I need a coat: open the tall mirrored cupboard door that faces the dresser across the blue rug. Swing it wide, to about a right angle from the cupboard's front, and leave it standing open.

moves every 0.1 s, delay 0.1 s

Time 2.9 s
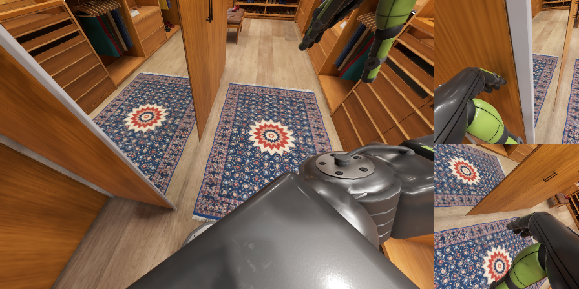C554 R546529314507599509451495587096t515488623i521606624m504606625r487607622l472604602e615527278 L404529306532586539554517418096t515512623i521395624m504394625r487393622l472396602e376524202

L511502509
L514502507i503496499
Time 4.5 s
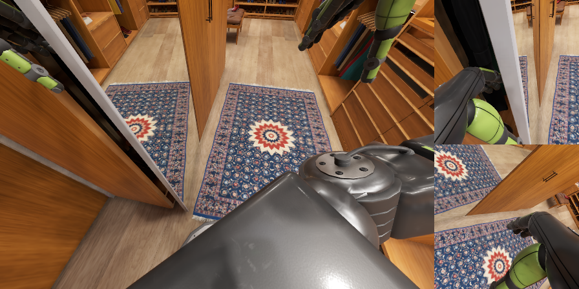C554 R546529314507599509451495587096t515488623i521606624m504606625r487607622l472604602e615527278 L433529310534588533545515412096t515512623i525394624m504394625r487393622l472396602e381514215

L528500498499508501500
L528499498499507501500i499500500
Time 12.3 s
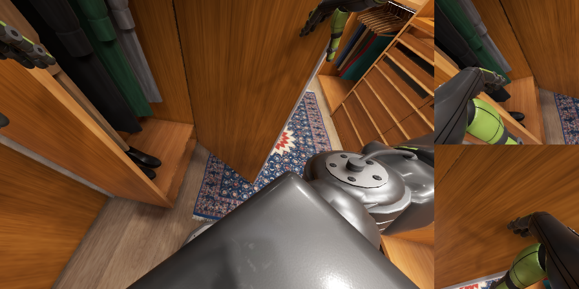C554 R568543367512596526466479592096t515488623i521606624m504606625r488607622l470605602e617538284 L434529292518598513515510402096t515512623i521394624m504394625r487393622l472396602e380514210

R518502523505504500500l501500500
R518501523505504501500l501499501
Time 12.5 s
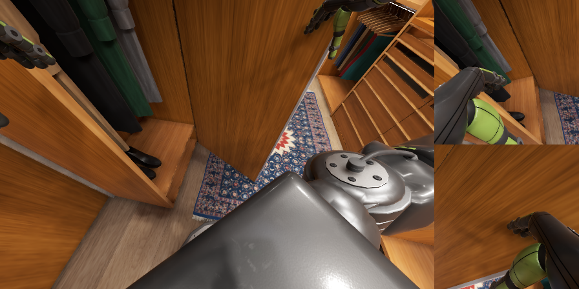C554 R573544372512595528469476592096t515488623i521606624m504606625r488607622l471604602e617539284 L434529292518598513515510402096t515512623i521394624m504394625r487393622l472396602e380514210

R517500523505504501500l501499501
R516500523505504500500l501500500
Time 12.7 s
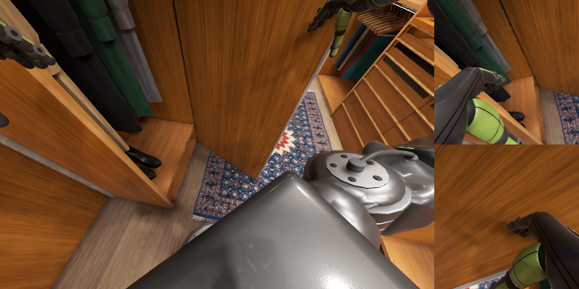C554 R577544377513594531472473592096t515488623i521606624m504606625r488607622l471604602e617539284 L434529292518598513515510402096t515512623i521394624m504394625r487393622l472396602e380514210

R515501523504504500500
R515501523504504501500
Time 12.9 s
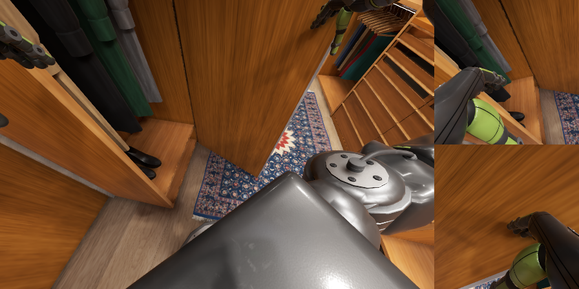C554 R581544383513593534475470592096t515488623i521606624m504606625r488607622l472604603e616539285 L434529292518598513515510402096t515512623i521394624m504394625r487393622l472396602e380514210

R514501523504504501500
R513501523505504500500
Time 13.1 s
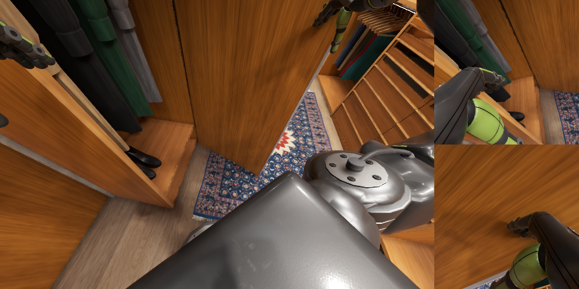C554 R584545388514592536478467592096t515488623i521606624m504606625r488607622l473604602e616540287 L434529292518598513515510402096t515512623i521394624m504394625r487393622l472396602e380514210

R511501522505504500500
R511501521504503500500
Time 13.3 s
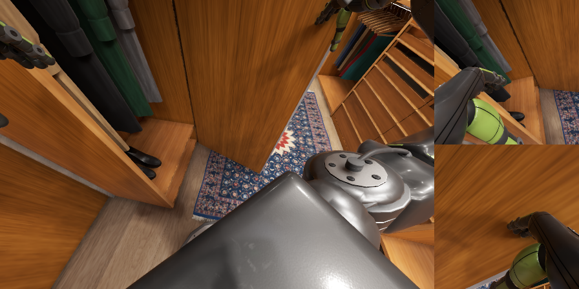C554 R587545393515591539480464591096t515488623i521606624m504606625r488607622l473604602e615540289 L434529292518598513515510402096t515512623i521394624m504394625r487393622l472396602e380514210

R510500521504503501500
R509500521504503501500
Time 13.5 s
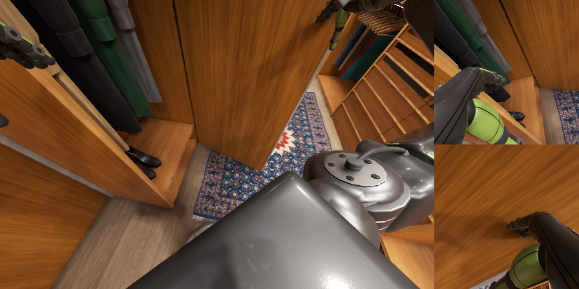C554 R590546398515590541483462591096t515488623i521606624m504606625r488607622l472604602e614541292 L434529292518598513515510402096t515512623i521394624m504394625r487393622l472396602e380514210

R509501520504504500500
R509501520504504500500
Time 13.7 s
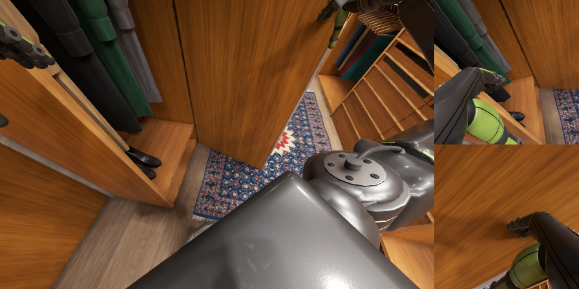C554 R592546403515589543485459590096t515488623i521606624m504606625r488607622l472604602e613542295 L434529292518598513515510402096t515512623i521394624m504394625r487393622l472396602e380514210

R508500520504503500500
R507500519504503500500
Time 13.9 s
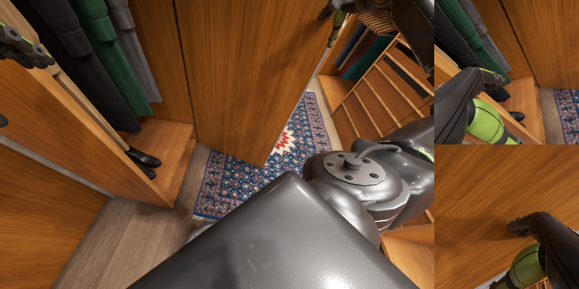C554 R594547407517588545488457589096t515488623i521606624m504606625r488607622l472604602e612543297 L434529292518598513515510402096t515512623i521394624m504394625r487393622l472396602e380514210

R506500518504503500500
R506500518504502500500
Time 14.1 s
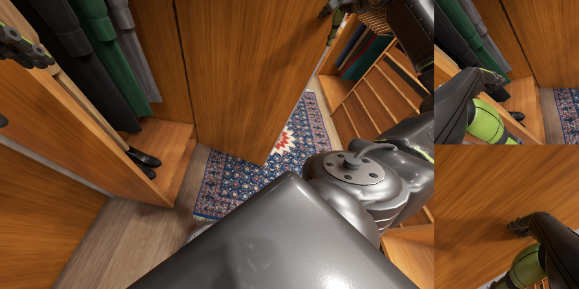C554 R596547412518587547490454588096t515488623i521606624m504606625r488607622l472604602e611545300 L434529292518598513515510402096t515512623i521394624m504394625r487393622l472396602e380514210

R506500517503502500500
R506500517503503501500
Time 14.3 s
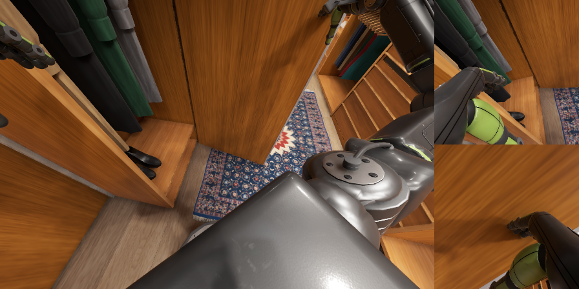C554 R598547416518585549491452587096t515488623i521606624m504606625r488607622l472604602e610546303 L434529292518598513515510402096t515512623i521394624m504394625r487393622l472396602e380514210

R505500517503503501500
R504500516503502500500
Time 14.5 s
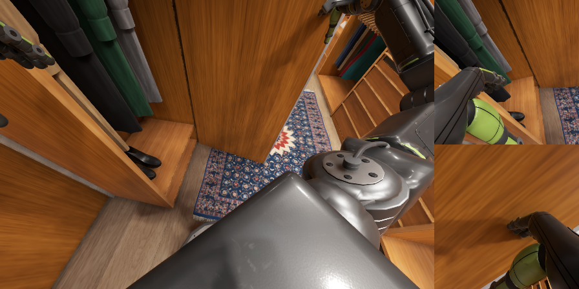C554 R599548420519585550493450586096t515488623i521606624m504606625r488607622l472604602e608548306 L434529292518598513515510402096t515512623i521394624m504394625r487393622l472396602e380514210

R504500515503502500500
R504500515503502500500
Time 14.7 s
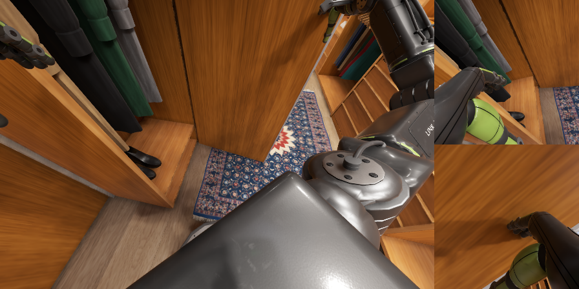C554 R600548424519584551494449586096t515488623i521606624m504606625r488607622l472604602e606549310 L434529292518598513515510402096t515512623i521394624m504394625r487393622l472396602e380514209

R504500514503502500500
R503500513503502500500
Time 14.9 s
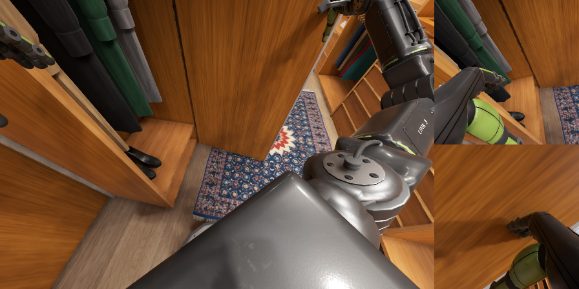C554 R601548427520583553496447585096t515488623i521606624m504606625r488607622l472604602e604551312 L434529292518598513515510402096t515512623i521394624m504394625r487393622l472396602e380514209

R503500513503502500500
R503500512503502500500
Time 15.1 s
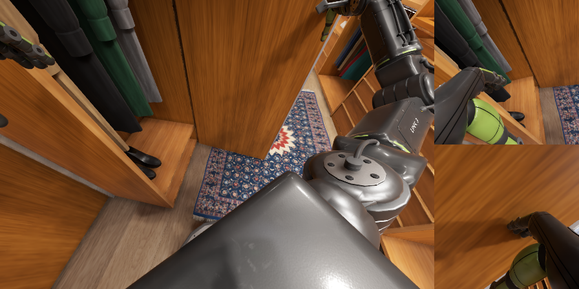C554 R602548431520582554497445584096t515488623i521606624m504606625r488607622l472604602e602552315 L434529292518598513515510402096t515512623i521394624m504394625r487393622l472396602e380514209

R503499511503502500500
R501498506
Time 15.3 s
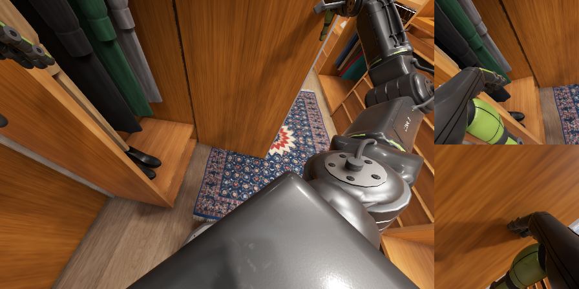C554 R603549434521581555498444583096t515488623i521606624m504606625r488607622l472604602e600553317 L434529292518598513515510402096t515512623i521394624m504394625r487393622l472396602e380514209

hold
R500498498
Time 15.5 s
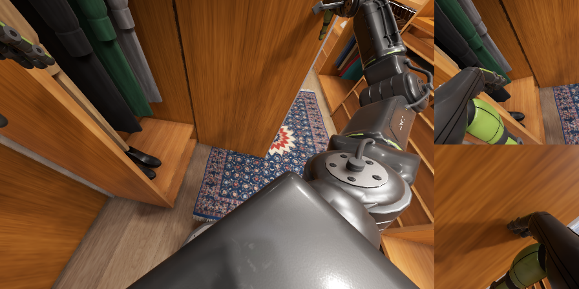C554 R603549436522580556499443582096t515488623i521606624m504606625r488607622l472604602e598554319 L434529292518598513515510402096t515512623i521394624m504394625r487393622l472396602e380514209

hold
hold
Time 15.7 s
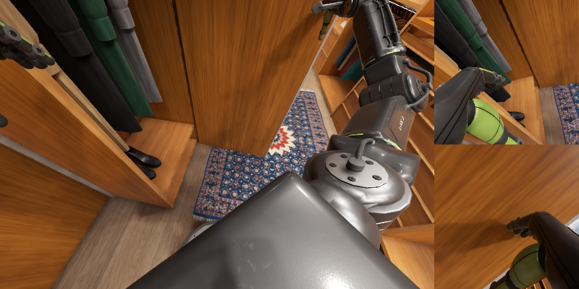C554 R603549436522580557499442582096t515488623i521606624m504606625r488607622l472604602e598554319 L434529292518598513515510402096t515512623i521394624m504394625r487393622l472396602e380514209

hold
hold
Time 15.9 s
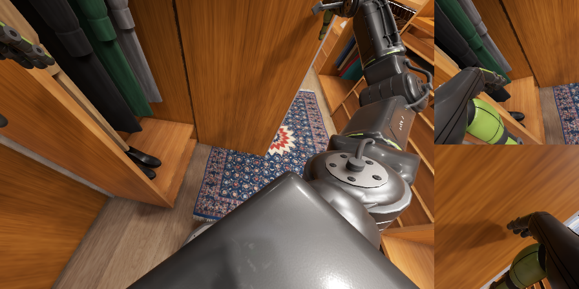C554 R603549436522580557499442582096t515488623i521606624m504606625r488607622l472604602e598554319 L434529292518598513515510402096t515512623i521394624m504394625r487393622l472396602e380514209

R500498497
hold
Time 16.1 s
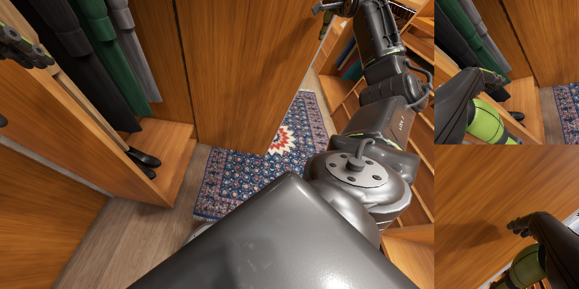C554 R603549436522580557499442582096t515488623i521606624m504606625r488607622l472604602e598554319 L434529292518598513515510402096t515512623i521394624m504394625r487393622l472396602e380514209

hold
hold
